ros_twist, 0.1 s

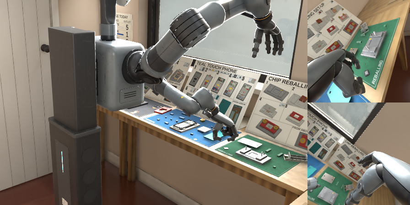R 466 -421 437, 1 0 -100, 100 0 1, 96, tips 17 -13 122, 29 106 123, 6 107 125, -18 107 121. L 444 -300 32, 1 0 -100, -82 57 -1, 11, tips 18 -27 107, 26 -66 109, 6 -44 75, -13 -40 67. Base. Camera -720 -1128 667, 63 70 -32, 75 -66 3

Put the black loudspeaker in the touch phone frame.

right_twist: {linear: {x: 0.000, y: 0.000, z: 0.000}, angular: {x: 0.00, y: 0.00, z: 0.00}}
right_gripper: {position: 0.096}
right_thumb: {thumb_x: 0.000, thumb_y: 0.000, thumb_z: 0.000}
right_index: {index_x: 0.000, index_y: 0.000, index_z: 0.000}
right_middle: {middle_x: 0.000, middle_y: 0.000, middle_z: 0.000}
right_ring: {ring_x: 0.000, ring_y: 0.000, ring_z: 0.000}
left_twist: {linear: {x: 0.009, y: -0.024, z: -0.039}, angular: {x: -0.10, y: -0.01, z: 0.00}}
left_gripper: {position: 0.012}
left_thumb: {thumb_x: 0.000, thumb_y: 0.000, thumb_z: 0.000}
left_index: {index_x: 0.000, index_y: 0.000, index_z: 0.000}
left_middle: {middle_x: 0.000, middle_y: 0.000, middle_z: 0.000}
left_ring: {ring_x: 0.000, ring_y: 0.000, ring_z: 0.000}
cmd_vel: {linear: {x: 0.000, y: 0.000}, angular: {z: 0.00}}
